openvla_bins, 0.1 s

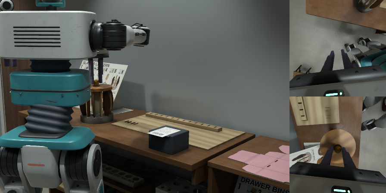R -247 -79 1849, 0 98 19, -81 11 -57, 37. L -613 -149 1661, 0 98 19, 92 7 -38, 30. Base. Camera 482, 0 -98 -19

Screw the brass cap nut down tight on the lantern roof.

128 128 128 128 128 128 0 128 128 128 128 128 128 59 128 128 128
